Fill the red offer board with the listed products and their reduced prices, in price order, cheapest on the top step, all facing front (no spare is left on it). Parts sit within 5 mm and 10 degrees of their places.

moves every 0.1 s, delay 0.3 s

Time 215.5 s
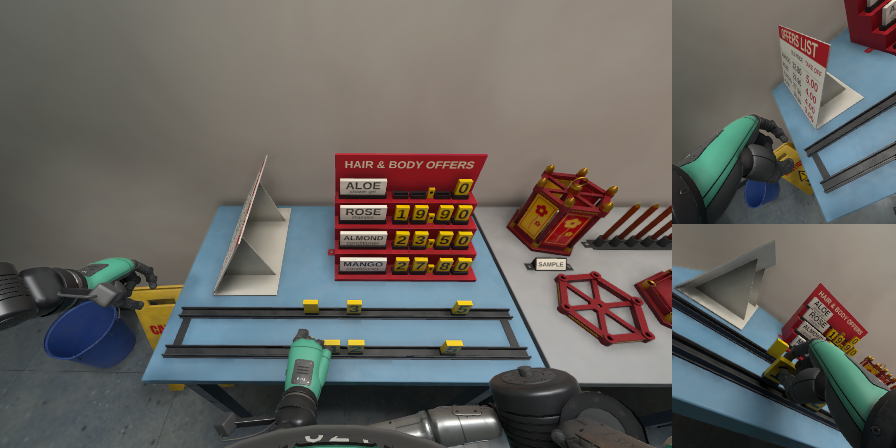C546 R484655303506590543510456589000t519558615i522578626m505536572r490540566l478539559e561600266 L406621319500600501498501400005t515461624i521418625m506463572r490460566l478461560e371531228 E500546

R533476542e533480515
R533477543e533479513
R533477543500501501500e532478511
R532477543
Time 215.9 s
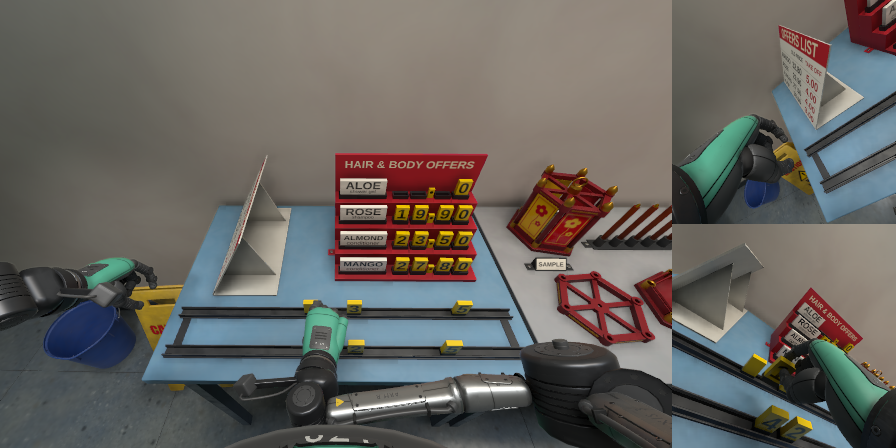C546 R494644316506590543510456589000t519558615i522578626m505536572r490540566l478539559e571595272 L406621319500600501498501400005t515461624i521418625m506463572r490460566l478461560e371531227 E500546

R533477543499500500500
R533477543
R533477543e524476506
R533478543e521476505
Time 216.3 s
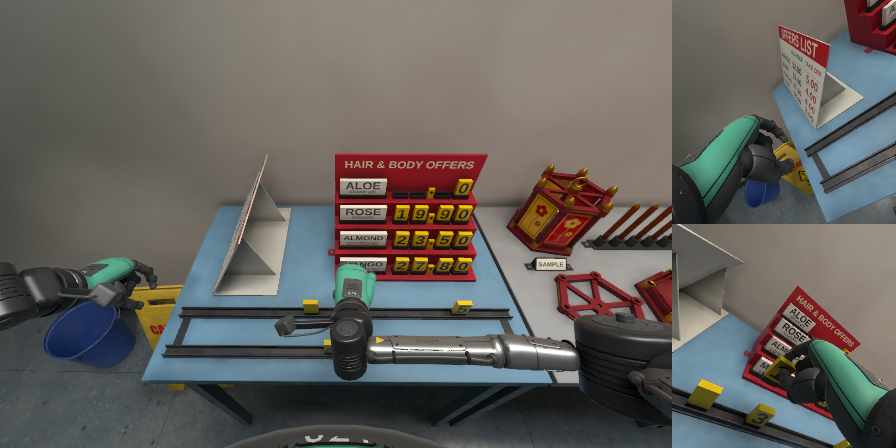C546 R509633336505591542511457590000t519558615i522578626m505536572r490540566l478539559e587584277 L406621319500600501498501400005t515461624i521418625m506463572r490460566l478461560e371531228 E500546

R533477543e519477504
R533477543e517478503
R533478542499500501500
R533477543
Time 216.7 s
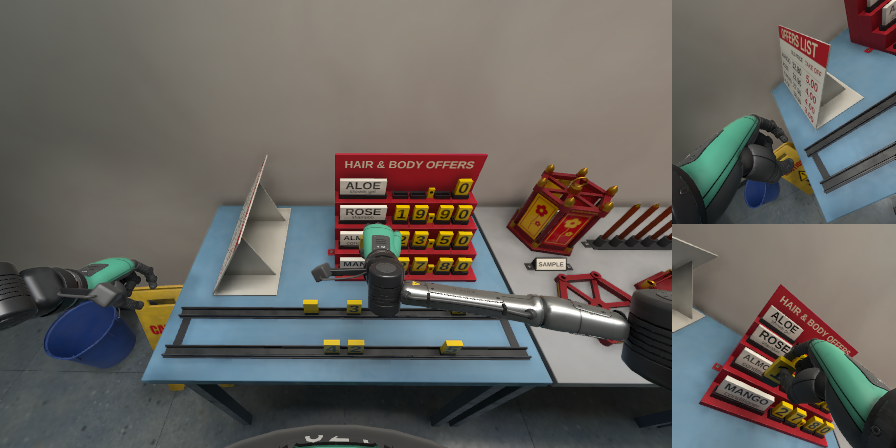C546 R522625352506591542511458590000t519558615i522578626m505536572r490540566l478539559e594576279 L406621319500600501498501400005t515461624i521418625m506463572r490460566l478461560e371531227 E500546

R533478543
R532480544
R529484545e499485510
R520494544500501500500
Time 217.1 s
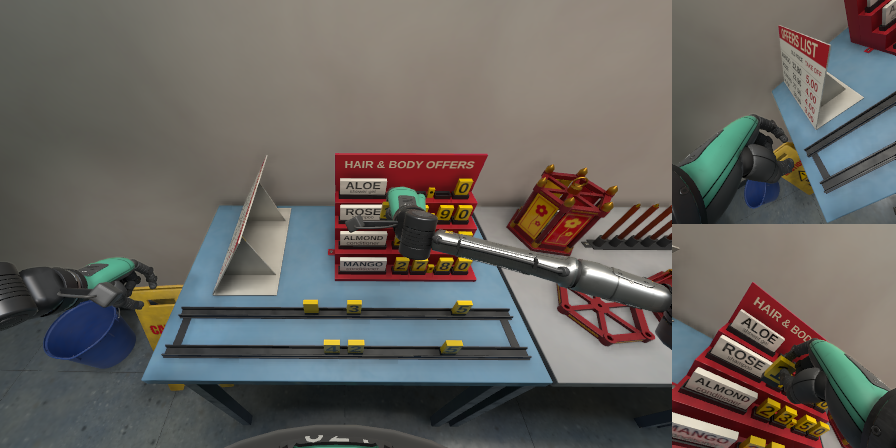C546 R537615372505591541511459591000t519558615i522578626m505536572r490540566l478539559e601566280 L406621319500600501498501400005t515461624i521418625m506463572r490460566l478461560e371531227 E500546

R511504539
R503507525
R500504510
R499502501
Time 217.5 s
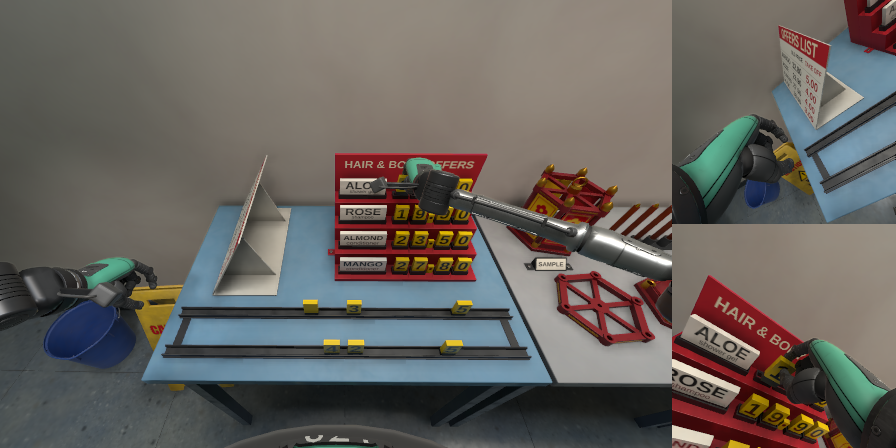C546 R546611388505591540512460591000t519558615i522578626m505536572r490540566l478539559e600562284 L406620319500600501498501400005t515461624i521418625m506463572r490460566l478461560e371531228 E500546

hold
hold
hold
hold
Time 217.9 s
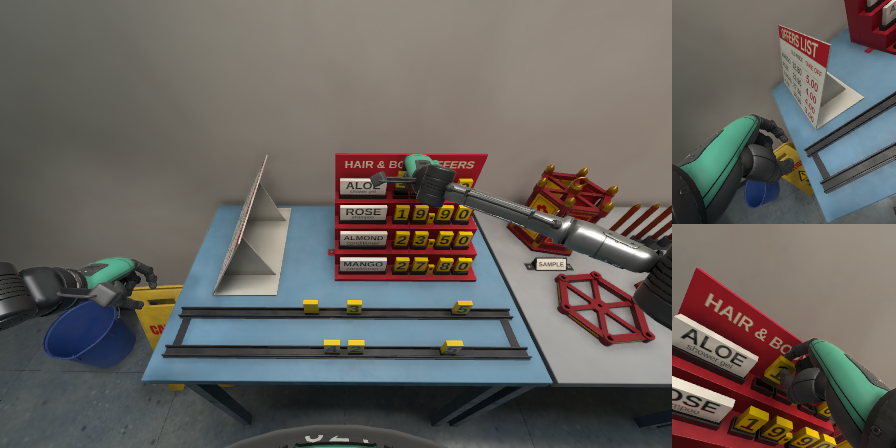C546 R547613393505591540512459591000t519558615i522578626m505536572r490540566l478539559e596563286 L406621319500600501498501400005t515461624i521418625m506463572r490460566l478461560e371531227 E500546

hold
hold
hold
hold
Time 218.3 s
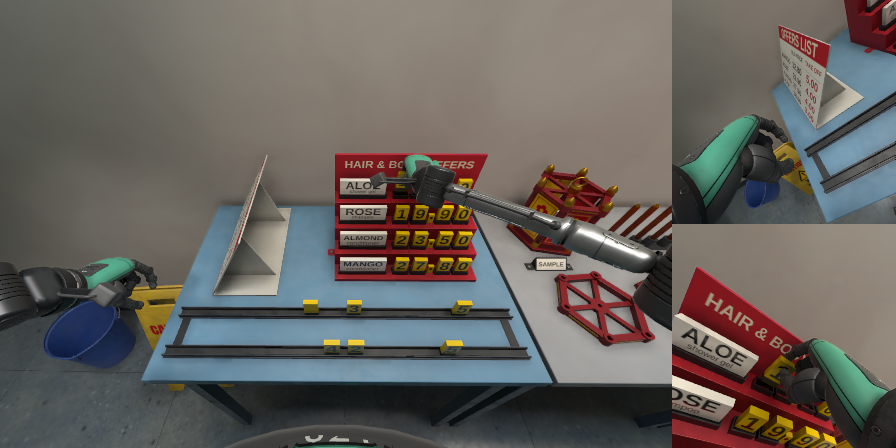C546 R547613392505591541512459590000t519558615i522578626m505536572r490540566l478539559e596563286 L406621319500600501498501400005t515461624i521418625m506463572r490460566l478461560e371531227 E500546

R501506502500498500500
R502511504
R501512503500498500500
R500509502
R500509501498499500500
R501508501497499500500
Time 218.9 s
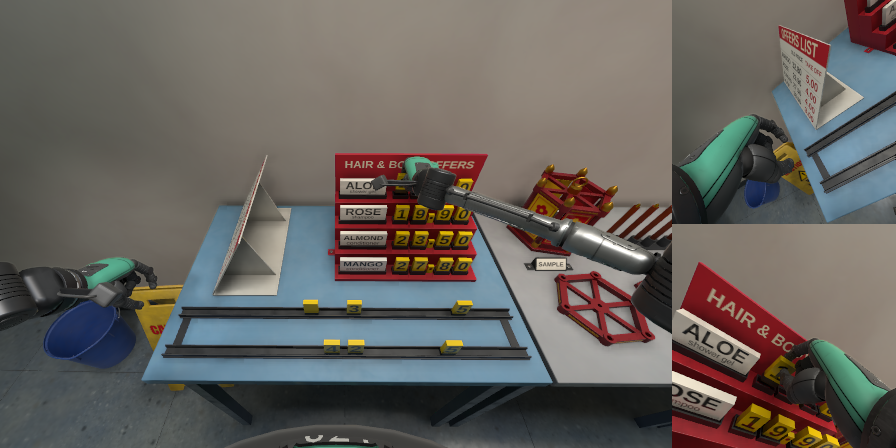C546 R547616393504591541510459591000t519558615i522578626m505536572r490540566l478539559e595564286 L406621319500600501498501400005t515461624i521418625m506463572r490460566l478461560e371531227 E500546

R500506501497498500500
R500503501498498499500
hold
R500501500499500500500
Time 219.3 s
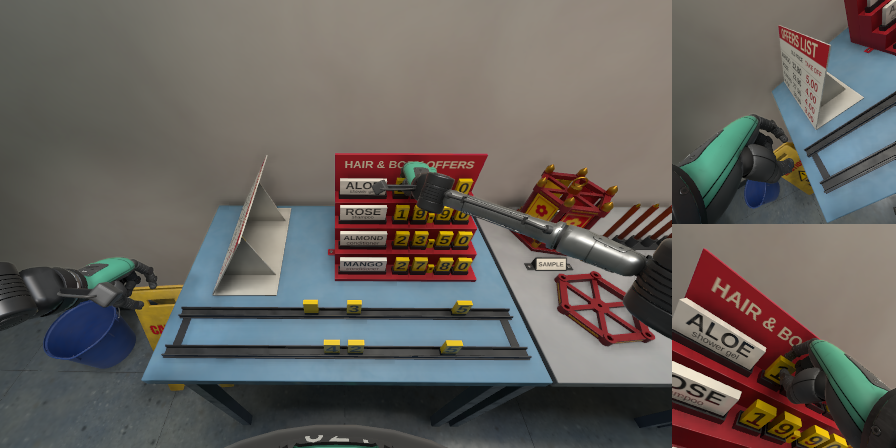C546 R547620394503592538509462592000t519558615i522578626m505536572r490540566l478539559e594565287 L406621319500600501498501400005t515461624i521418625m506463572r490460566l478461560e371531227 E500546

hold
hold
Rt497489506i500502500
Rt496484508i500503500
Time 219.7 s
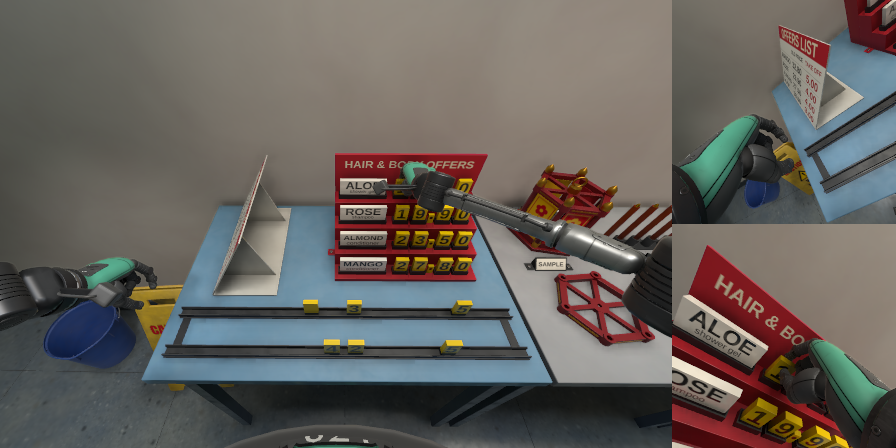C546 R547620394503593537507463593000t519559614i521579626m505536572r490540566l478539559e594564287 L406621319500600501498501400005t515461624i521418625m506463572r490460566l478461560e371531228 E500546

Rt496483507i500504500
Rt496484505i500502500
R500500500t498493503
Rt499497502
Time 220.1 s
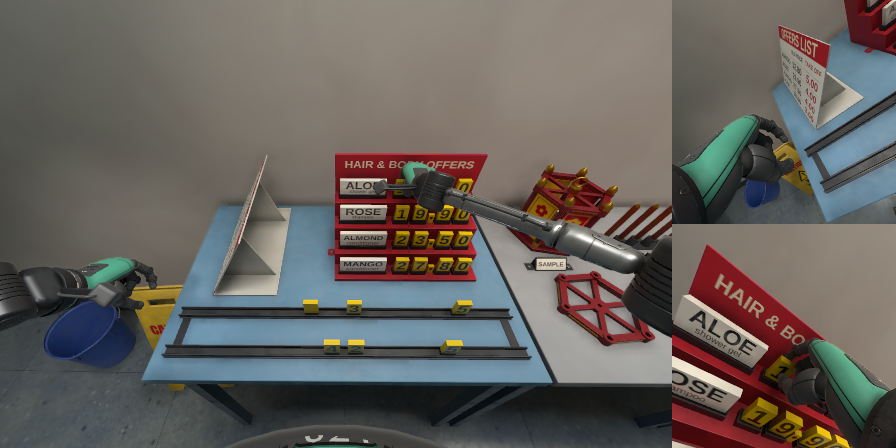C546 R547620394503593536507463593000t516546621i521581626m505536572r490540566l478539559e594565287 L406621319500600501498501400005t515461624i521418625m506463572r490460566l478461560e371531227 E500546

hold
hold
hold
R500496501
R500490501
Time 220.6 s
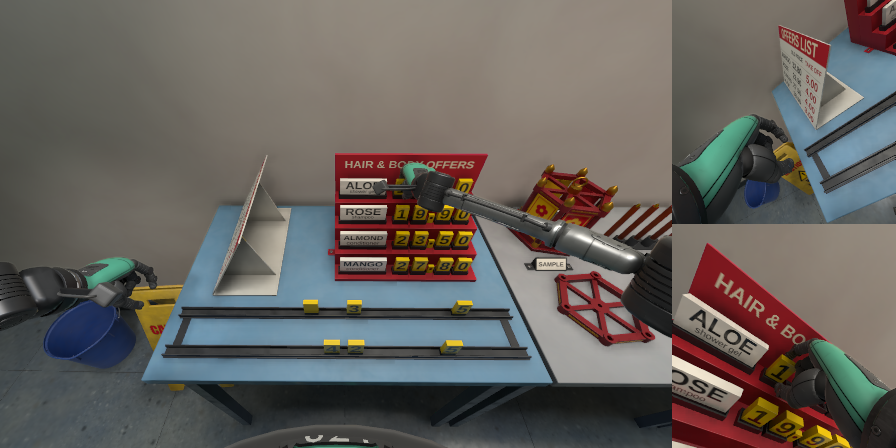C546 R547621394503593536507463593006t514539624i522582626m505536572r490540566l478539559e594565287 L406621319500600501498501400005t515461624i521418625m506463572r490460566l478461560e371531227 E500546

R500478500
R501471498e509485501
R502478491
R504492482
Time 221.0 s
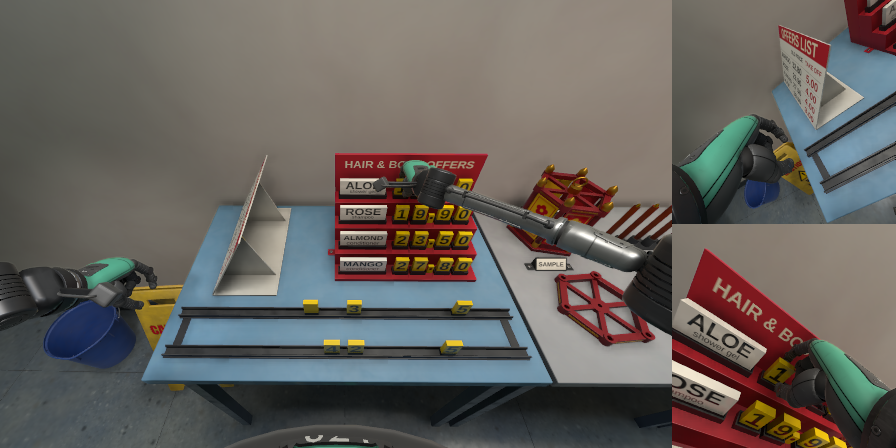C546 R547616394503593536507463593006t514539624i521582626m505536572r490540566l478539559e595563287 L406621319500600501498501400005t515461624i521418625m506463572r490460566l478461560e371531227 E500546

R507507467
R510514455501500500500
R511519448
R510519448501501500500e524501470
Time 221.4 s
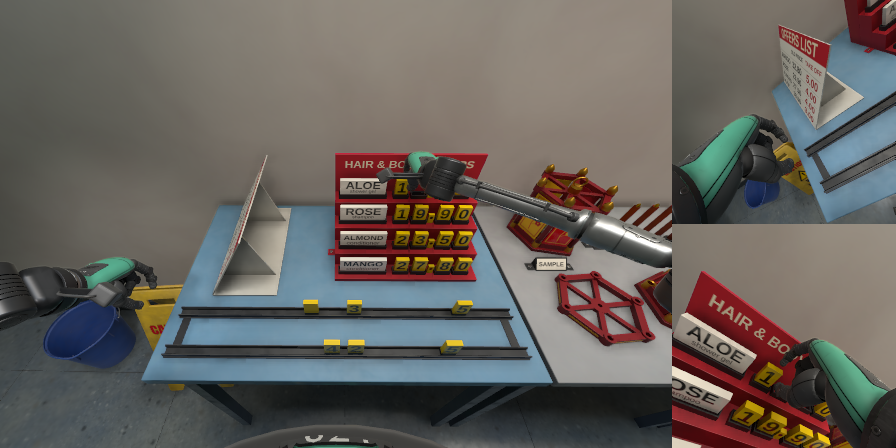C546 R548611389503593537508463593006t514539624i521582626m505536572r490540566l478539559e599560285 L406620319500600501498501400005t515461624i521418625m506463572r490460566l478461560e371531227 E500546

R510519448501501499500e522499470
R510519448501500499500e520498470
R510520448501500500500e519497469
R511520448
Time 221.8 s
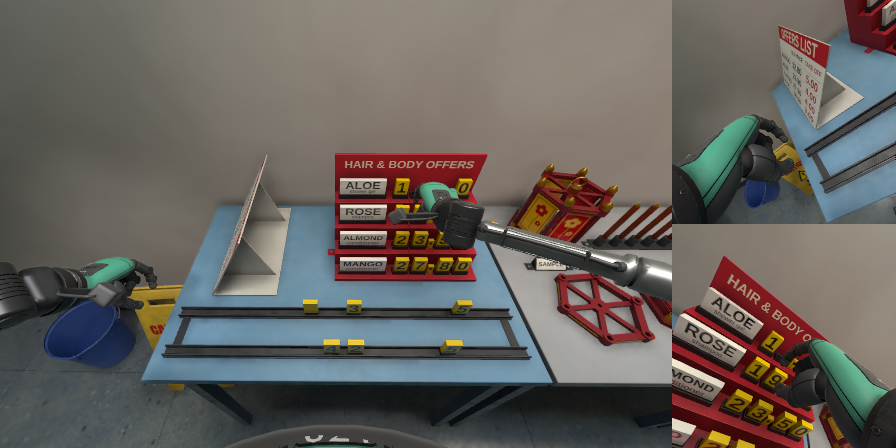C546 R553619365504592538508461592006t514539624i521582626m505536572r490540566l478539559e612562270 L406620319500600501498501400005t515461624i521418625m506463572r490460566l478461560e371531228 E500546

R511520448501500500500
R511520448
R510519448501501500500
R510519449501501500500
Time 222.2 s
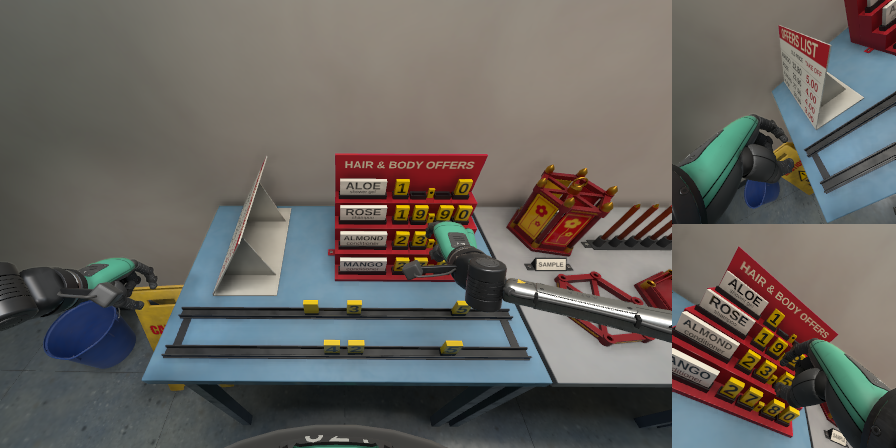C546 R556626346504592540508460591006t514539624i521582626m505536572r490540566l478539559e617561260 L406621319500600501498501400005t515461624i521418625m506463572r490460566l478461560e371531228 E500546

R510519448
R510520449501500500500
R510523450
R509527455501500500500e501502491
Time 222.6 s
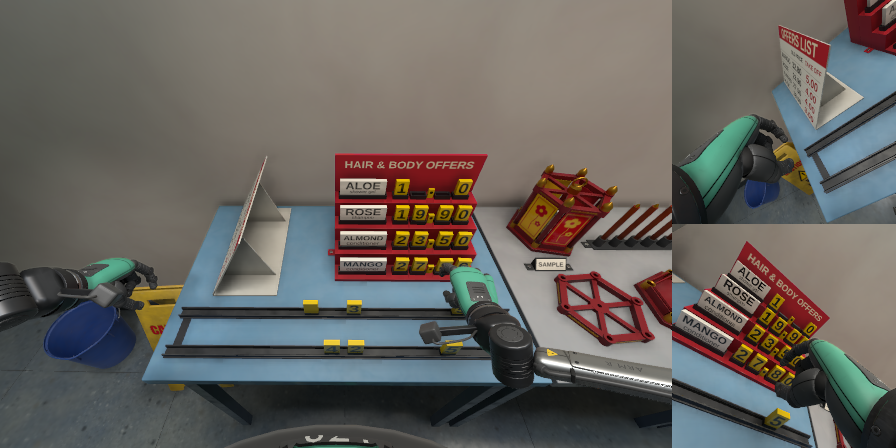C546 R561634325505591542509458590006t514539624i521582626m505536572r490540566l478539559e622559249 L406621319500600501498501400005t515461624i521418625m506463572r490460566l478461560e371531228 E500546

R507532469
R503533484
R501524494
R500511499
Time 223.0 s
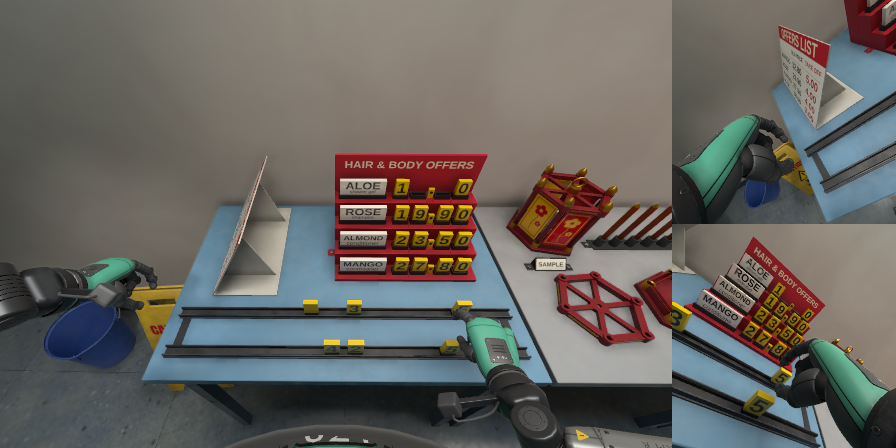C546 R564644305505590543509457590006t514539624i521582626m505536572r490540566l478539559e624557242 L406621319500600501498501400005t515461624i521418625m506463572r490460566l478461560e371531228 E500546

hold
hold
hold
hold
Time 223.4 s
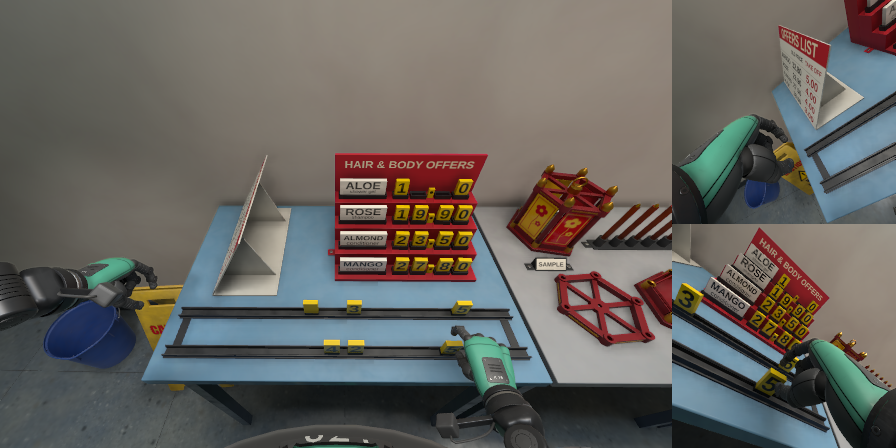C546 R565652302505590543508457590006t514539624i521582626m505536572r490540566l478539559e622562243 L406621319500600501498501400005t515461624i521418625m506463572r490460566l478461560e371531227 E500546

hold
R501499501
hold
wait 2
R501503500500501500500
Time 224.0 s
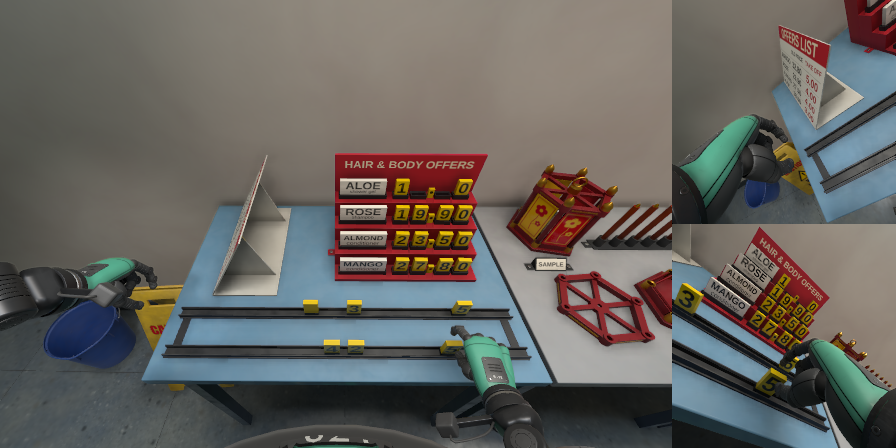C546 R565652302505590543508457590006t514539624i521582626m505536572r490540566l478539559e622562243 L406621319500600501498501400005t515461624i521418625m506463572r490460566l478461560e371531227 E500546

R501507500
R501512500
R500514500
R500511499
R500507498
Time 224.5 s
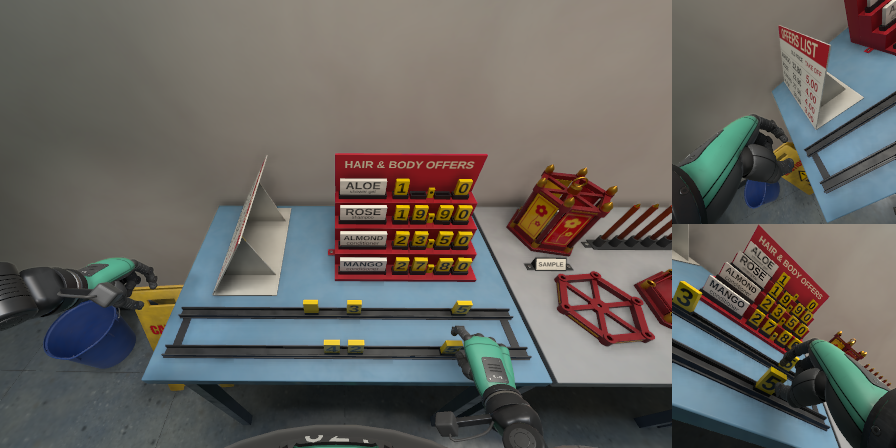C546 R565653302505590543509457590006t514539624i521582626m505536572r490540566l478539559e621563243 L406621319500600501498501400005t515461624i521418625m506463572r490460566l478461560e371531228 E500546

hold
hold
hold
Rt503516494i500493500
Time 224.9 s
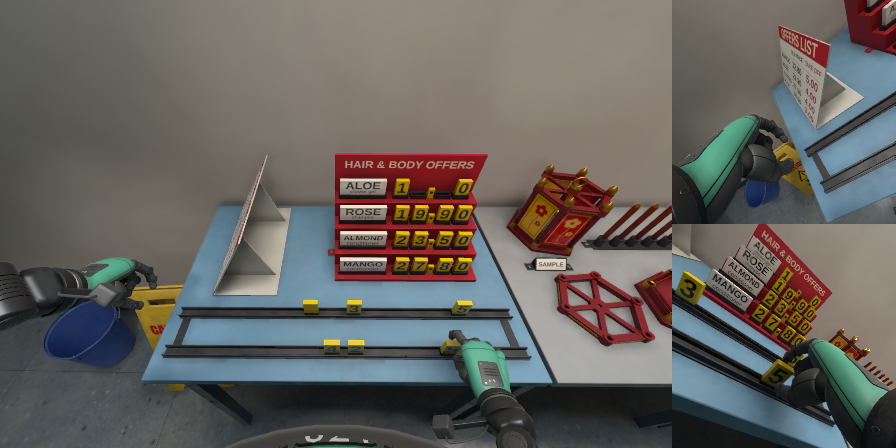C546 R565658302505590543509457590006t514539624i521582626m505536572r490540566l478539559e620566244 L406621319500600501498501400005t515461624i521418625m506463572r490460566l478461560e371531228 E500546

Rt503517493i500494500
Rt503517492i500494500
Rt503514492i500495500
Rt504515491i500495500
Rt504515490
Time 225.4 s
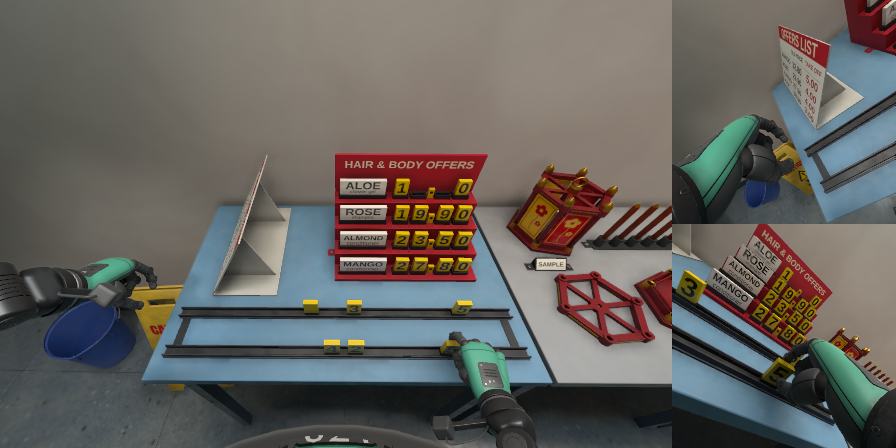C546 R565658302505590543509457590000t516550620i521577626m505536572r490540566l478539559e620566244 L406621319500600501498501400005t515461624i521418625m506463572r490460566l478461560e371531228 E500546

Rt503515490
Rt503514490i500494500
hold
Rt502512491
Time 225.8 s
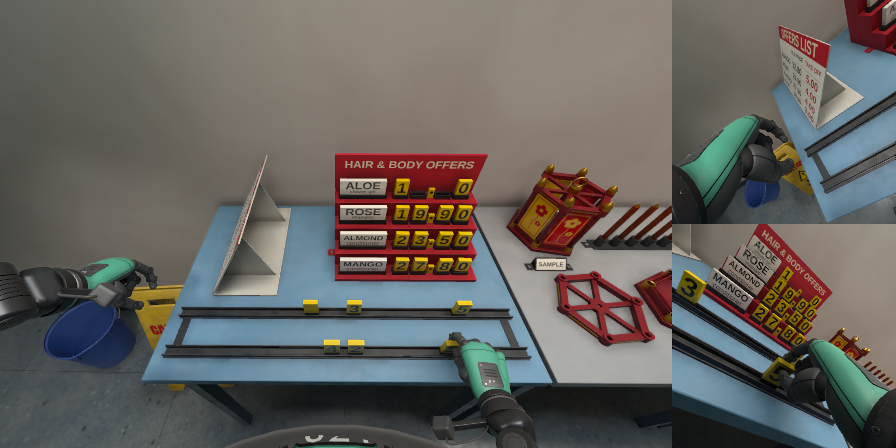C546 R565658302505590543509457590000t519557616i522578626m505536572r490540566l478539559e620566244 L406621319500600501498501400005t515461624i521418625m506463572r490460566l478461560e371531228 E500546

Rt502511492i499492499
hold
hold
R500498499
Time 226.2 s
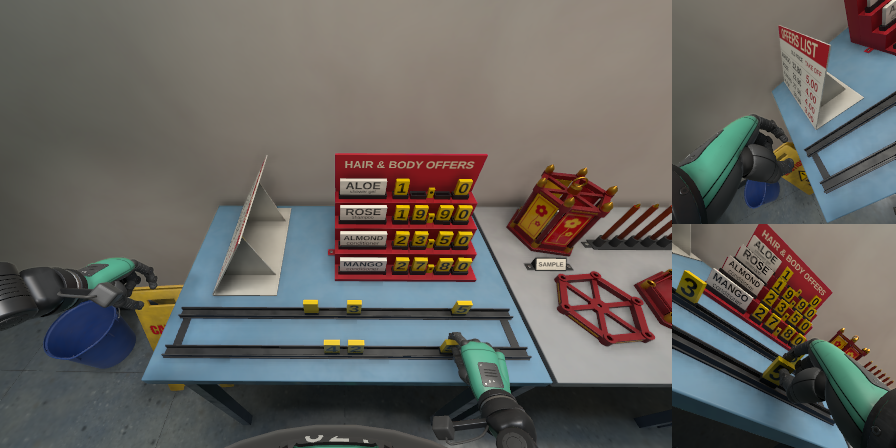C546 R565658302505590543509457590000t519558615i523579627m505536572r490540566l478539559e620566244 L406621319500600501498501400005t515461624i521418625m506463572r490460566l478461560e371531228 E500546

R500495499
R500488499
R500480503
R498472516
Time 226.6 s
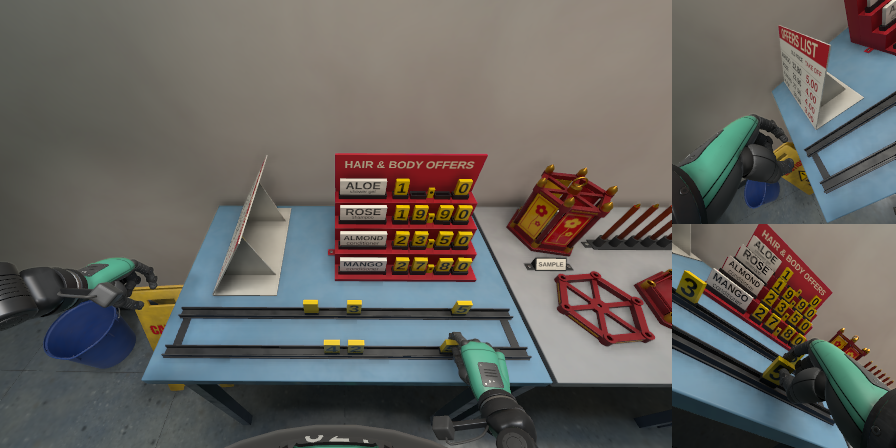C546 R565658302505590543509457590000t519558615i522578626m505536572r490540566l478539559e620566243 L406621319500600501498501400005t515461624i521418625m506463572r490460566l478461560e371531228 E500546

R497468531
R496469543499500500500
R496472548
R496474550498499500500e499494516
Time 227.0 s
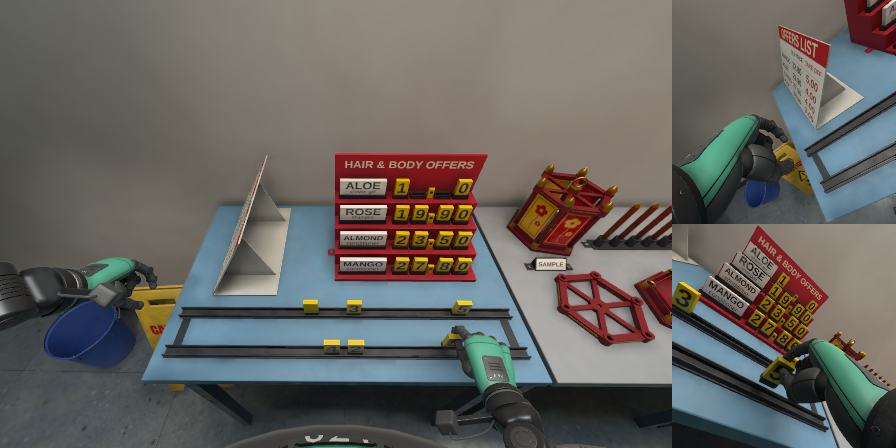C546 R565651304506590543509457590000t519558615i522578626m505536572r490540566l478539559e622562243 L406621319500600501498501400005t515461624i521418625m506463572r490460566l478461560e371531228 E500546

R496474550e497496518
R496473549499500500500e496498519
R496474549499500500500
R495474549499500500500
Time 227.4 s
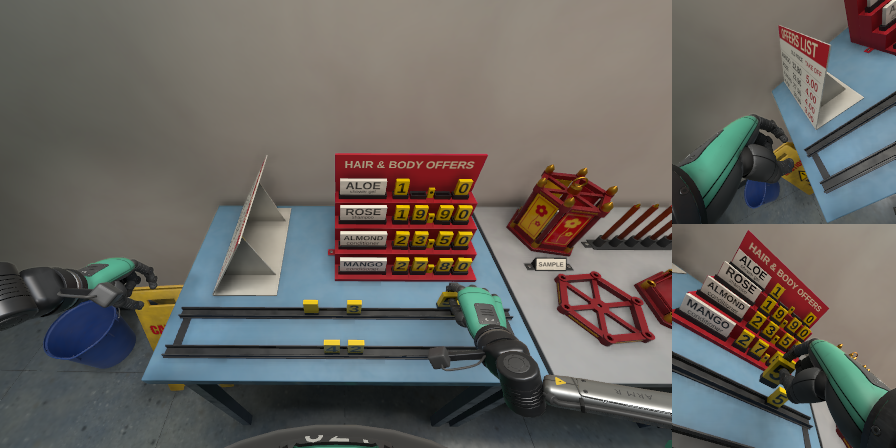C546 R564637326505591541509459591000t519558615i522578626m505536572r490540566l478539559e622558249 L406621319500600501498501400005t515461624i521418625m506463572r490460566l478461560e371531227 E500546

R496474550499500500500
R496474550499500500500
R496474549499500500500
R496474549499500500500e486497528
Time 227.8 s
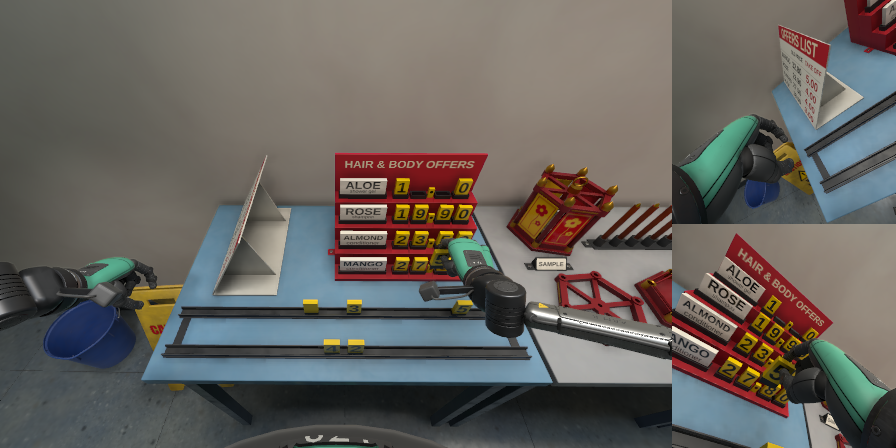C546 R562627346505592539509461592000t519558615i522578626m505536572r490540566l478539559e619558258 L406620319500600501498501400005t515461624i521418625m506463572r490460566l478461560e371531227 E500546

R496474549499500500500
R496477551499500500500
R497483550499500500500
R498494546
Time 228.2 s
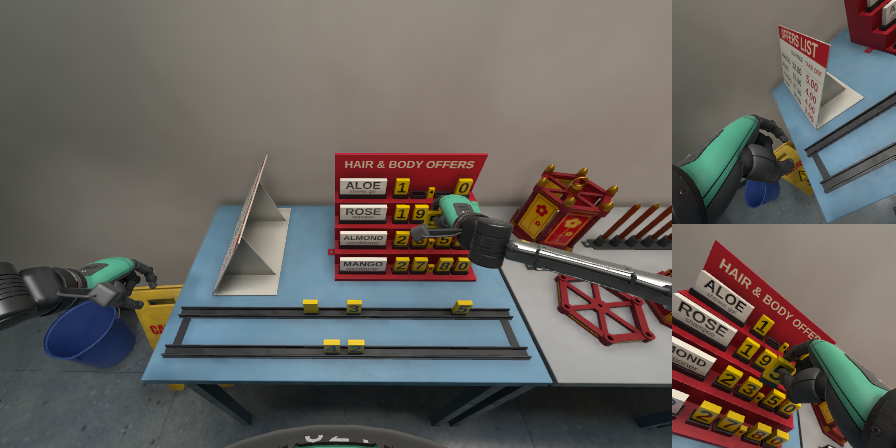C546 R560618365505593537509463592000t519558615i522578626m505536572r490540566l478539559e615559266 L406620319500600501498501400005t515461624i521418625m506463572r490460566l478461560e371531227 E500546

R499504539500500500500e478502524
R500507524
R501504510
hold
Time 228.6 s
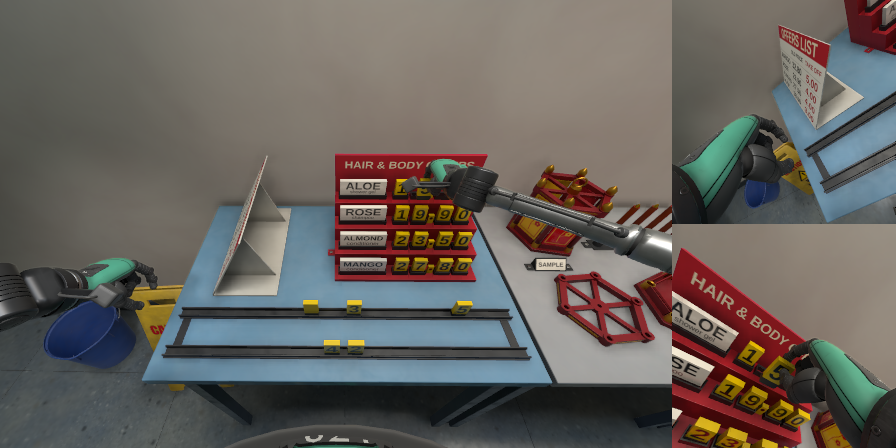C546 R559611385505593536509464593000t519558615i522578626m505536572r490540566l478539559e607559279 L406621319500600501498501400005t515461624i521418625m506463572r490460566l478461560e371531228 E500546

hold
hold
hold
hold
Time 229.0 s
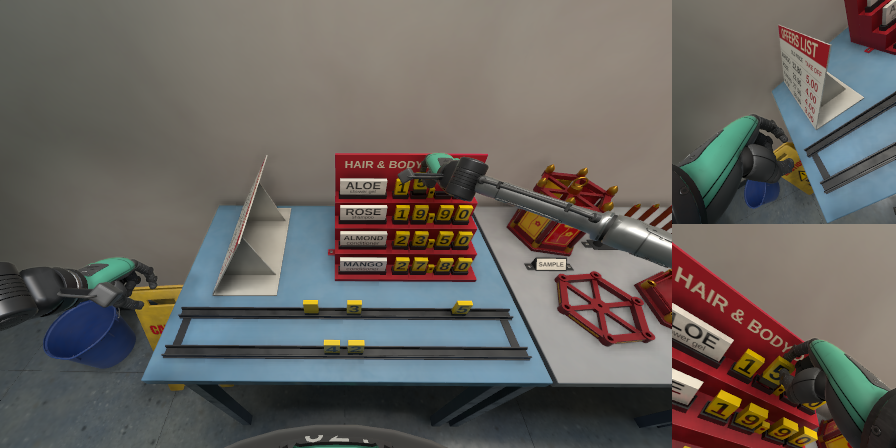C546 R559613392505593536509464593000t519558615i522578626m505536572r490540566l478539559e603559283 L406621319500600501498501400005t515461624i521418625m506463572r490460566l478461560e371531227 E500546

hold
R500500499
hold
R500500499
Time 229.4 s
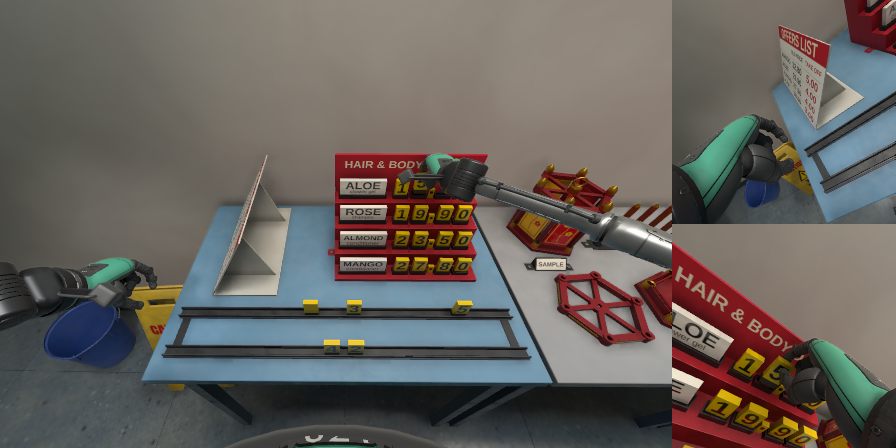C546 R559613392505593536509464593000t519558615i522578626m505536572r490540566l478539559e603559283 L406621319500600501498501400005t515461624i521418625m506463572r490460566l478461560e371531227 E500546

hold
hold
R502501505
R503501509
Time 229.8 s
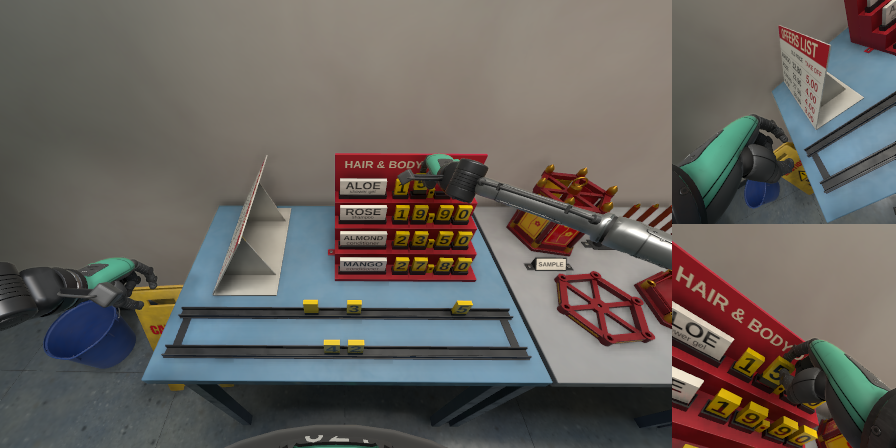C546 R559613392505593536509464593000t519558615i522578626m505536572r490540566l478539559e603559283 L406621319500600501498501400005t515461624i521418625m506463572r490460566l478461560e371531228 E500546

R502504508
R501506503
R500508500
R500508500
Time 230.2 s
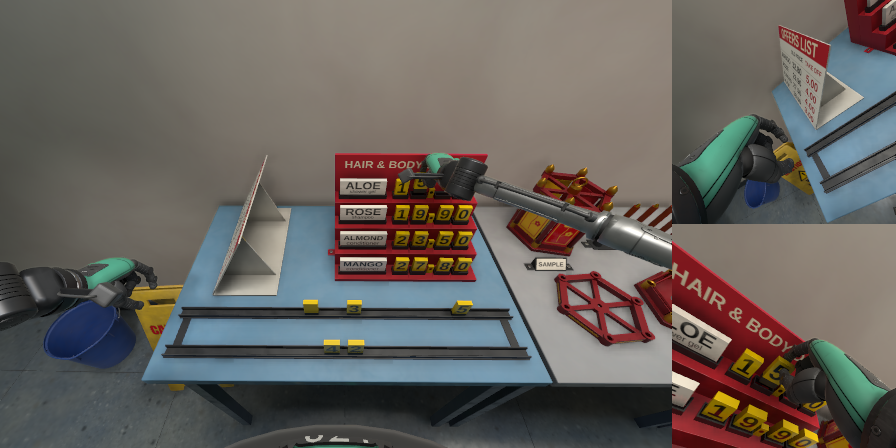C546 R560613394505593536509464593000t519558615i522578626m505536572r490540566l478539559e602559283 L406621319500600501498501400005t515461624i521418625m506463572r490460566l478461560e371531228 E500546

R500510499502500501500
R500510498503500501500
R501508498503500501500
R500504499503500501500
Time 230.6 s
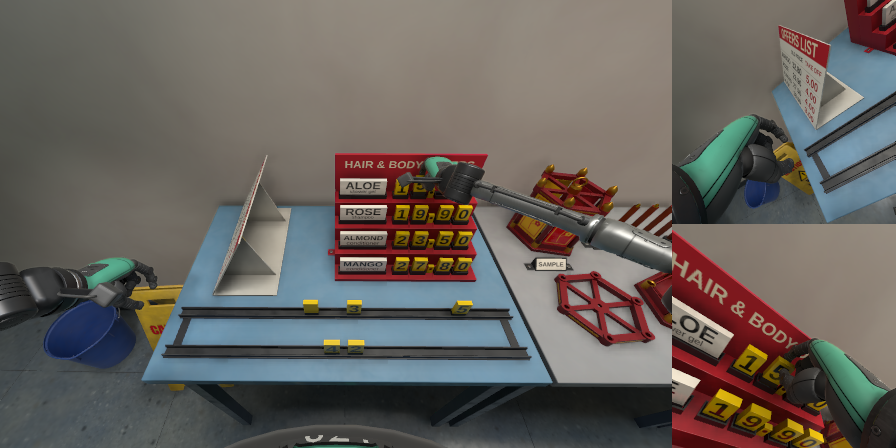C546 R560618394504593537509463593000t519558615i522578626m505536572r490540566l478539559e600561284 L406621319500600501498501400005t515461624i521418625m506463572r490460566l478461560e371531228 E500546

hold
hold
hold
Rt497489506i500502500
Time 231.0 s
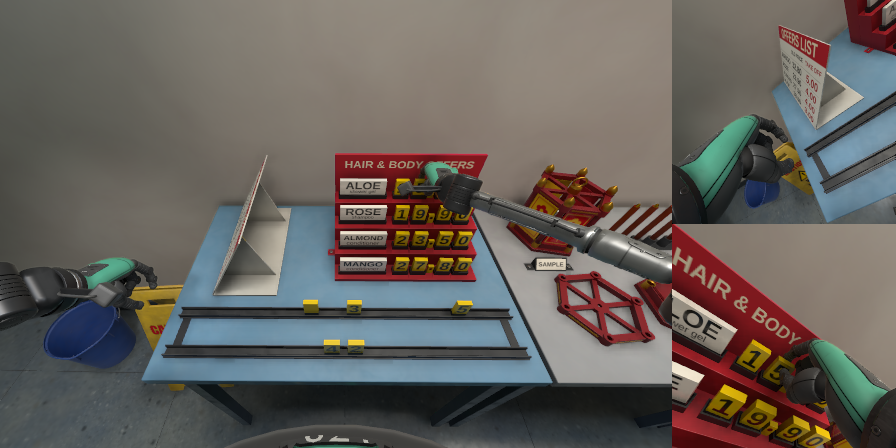C546 R560620394503592540510460591000t519559614i522579626m505536572r490540566l478539559e601563282 L406621319500600501498501400005t515461624i521418625m506463572r490460566l478461560e371531228 E500546

Rt496484508i500503500
Rt496483507i500504500
Rt496484506i500502500
Rt498492503i499500500
Rt499497502i499499499
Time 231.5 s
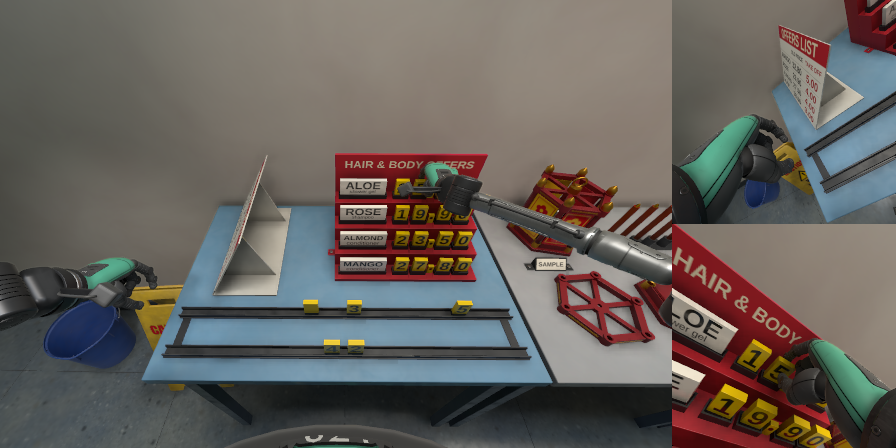C546 R560620394503592540510460591000t516546621i522581626m505536572r490540566l478539559e601563282 L406621319500600501498501400005t515461624i521418625m506463572r490460566l478461560e371531228 E500546

hold
Rt500501500
hold
hold
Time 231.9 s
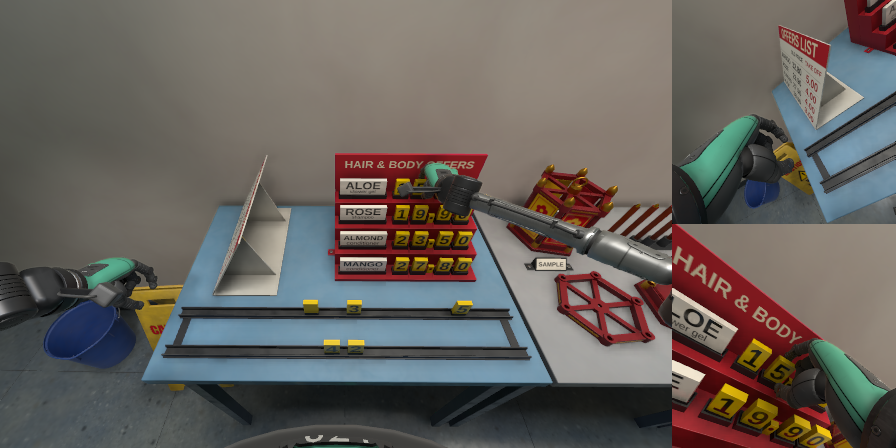C546 R560620394503592540509460591005t514538624i521581626m505536572r490540566l478539559e601563282 L406621319500600501498501400005t515461624i521418625m506463572r490460566l478461560e371531228 E500546

R501496500
R501491500
R500481500t500499500
R500475498
R502478493
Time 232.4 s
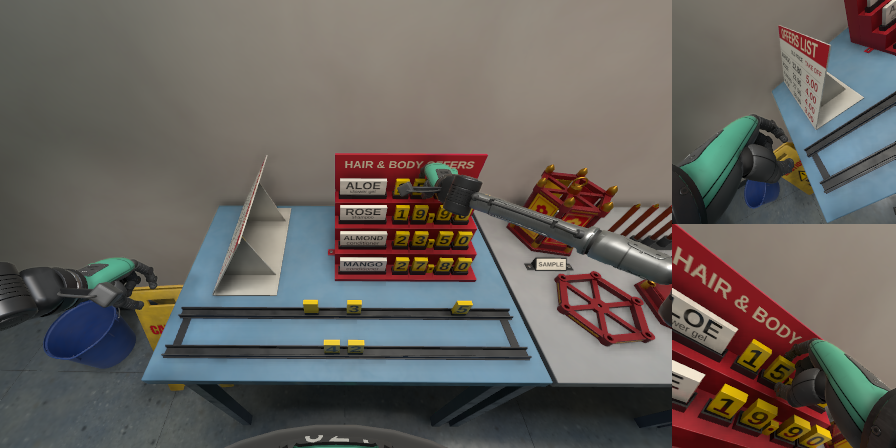C546 R560619394503592540509460591005t514539624i521581625m505536572r490540566l478539559e601563282 L406621319500600501498501400005t515461624i521418625m506463572r490460566l478461560e371531227 E500546

R505489485e514491490
R508505470e520496480
R512517457501500499500e524500471
R514525450
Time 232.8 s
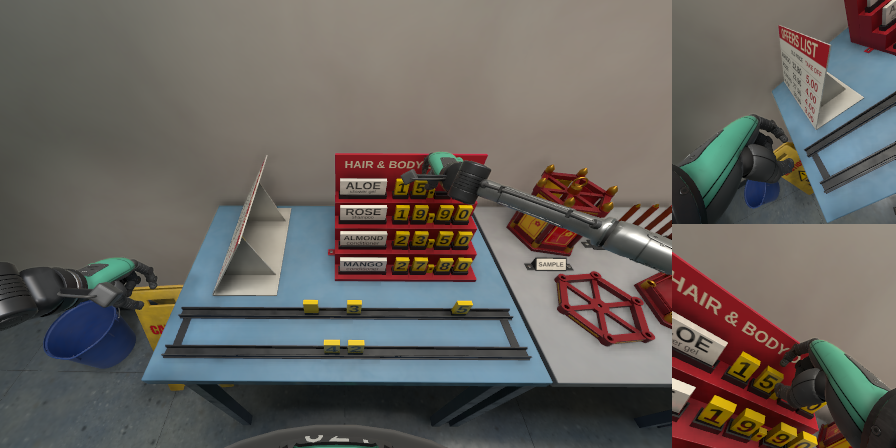C546 R561611393503592540510460591006t514538624i521581625m505536572r490540566l478539559e604560281 L406621319500600501498501400005t515461624i521418625m506463572r490460566l478461560e371531227 E500546

R515526449
R514526449
R514526449501499500500
R514527450
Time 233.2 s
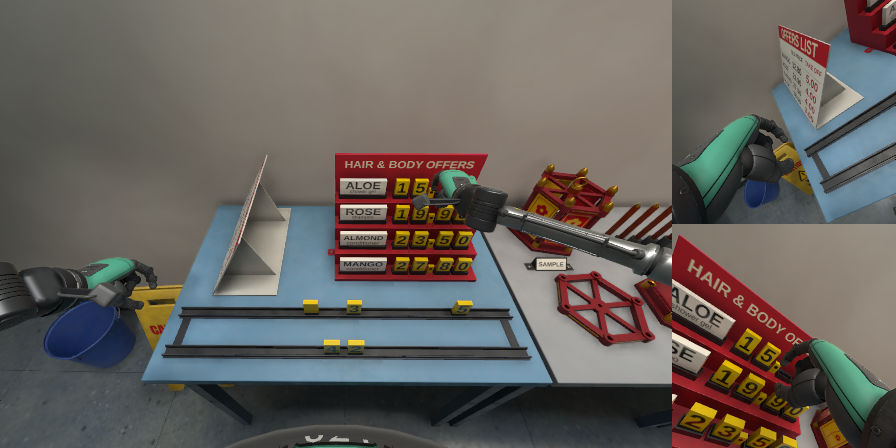C546 R565617374504591541509459591006t514538624i521581625m505536572r490540566l478539559e615559267 L406621319500600501498501400005t515461624i521418625m506463572r490460566l478461560e371531227 E500546

R514527450
R514526450500500500500
R514526450
R513529452e506492483
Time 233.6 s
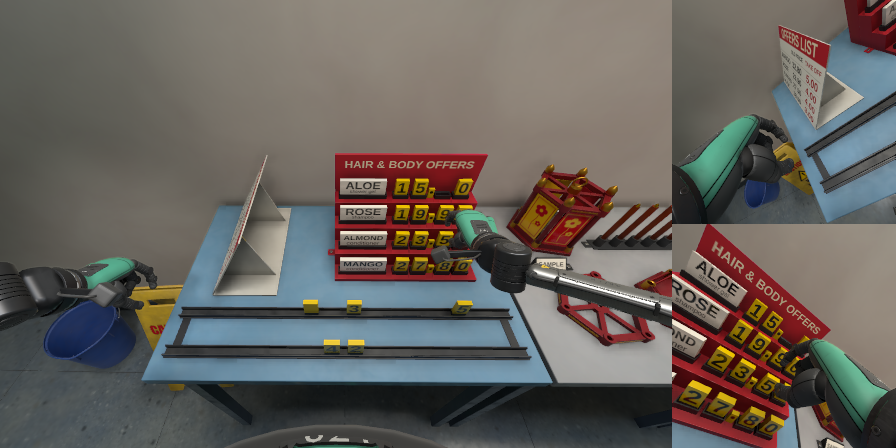C546 R571628353504591542508458590006t514538624i521581625m505536572r490540566l478539559e621558253 L406621319500600501498501400005t515461624i521418625m506463572r490460566l478461560e371531227 E500546

R512532456501500500500
R509536470
R505537483
R502525494
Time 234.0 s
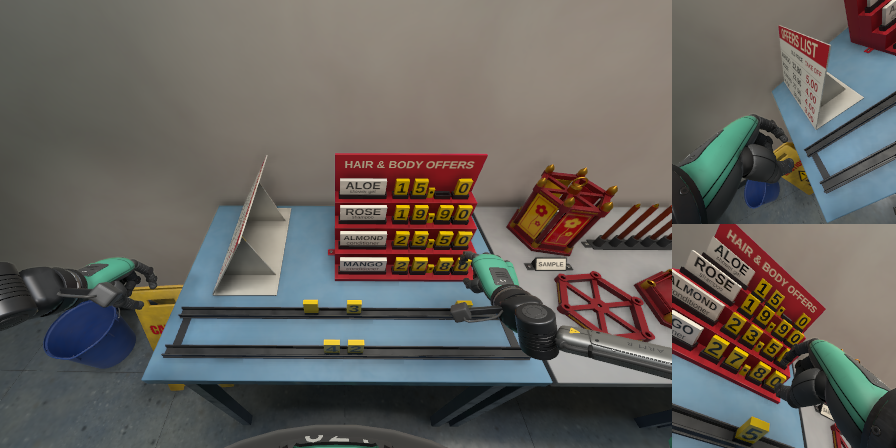C546 R577640333504590543508457590006t514538624i521581625m505536572r490540566l478539559e624555245 L406621319500600501498501400005t515461624i521418625m506463572r490460566l478461560e371531228 E500546

R501511499
hold
hold
hold
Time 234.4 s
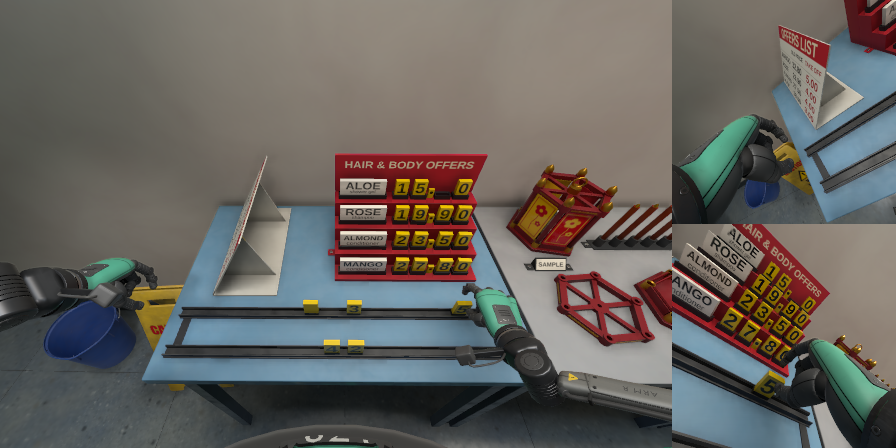C546 R579652326504590544508456590006t514538624i521581625m505536572r490540566l478539559e622560245 L406621319500600501498501400005t515461624i521418625m506463572r490460566l478461560e371531228 E500546

hold
hold
R500499501
hold
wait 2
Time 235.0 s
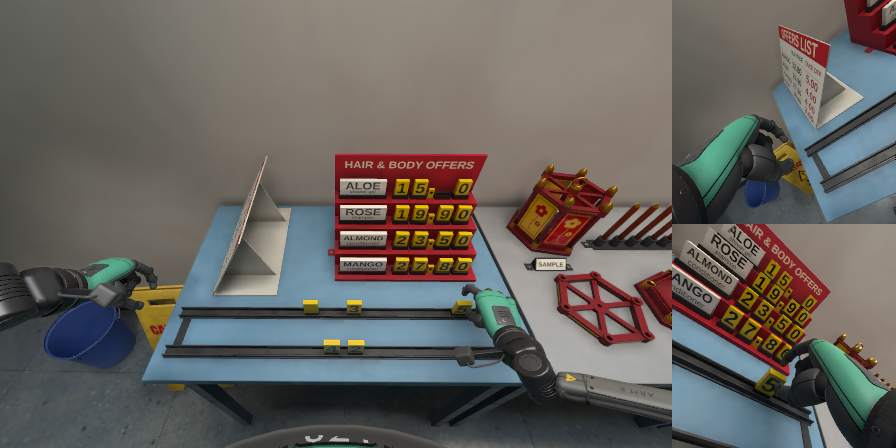C546 R579652326504590543508456590006t514538624i521581625m505536572r490540566l478539559e622560245 L406621319500600501498501400005t515461624i521418625m506463572r490460566l478461560e371531228 E500546

R500503500499501500500
R501507499499501499500
R501512499
R500514499
R499511499
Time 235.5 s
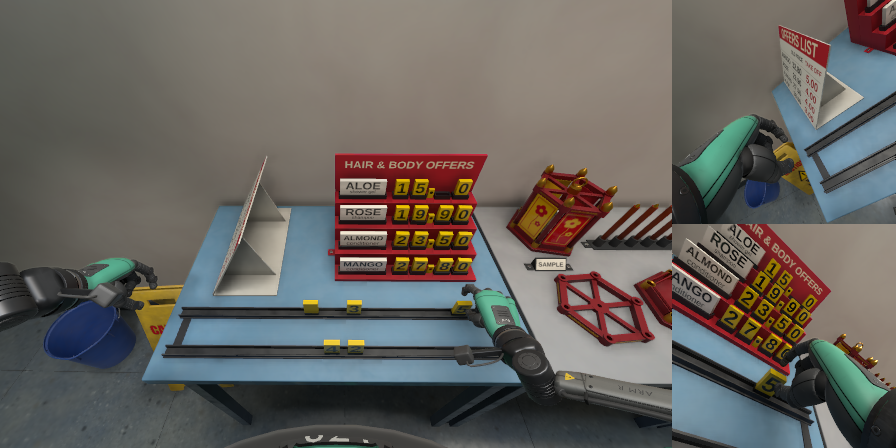C546 R579653326505590543509457590006t514538624i521581625m505536572r490540566l478539559e622561246 L406621319500600501498501400005t515461624i521418625m506463572r490460566l478461560e371531228 E500546

R500507498
hold
hold
hold
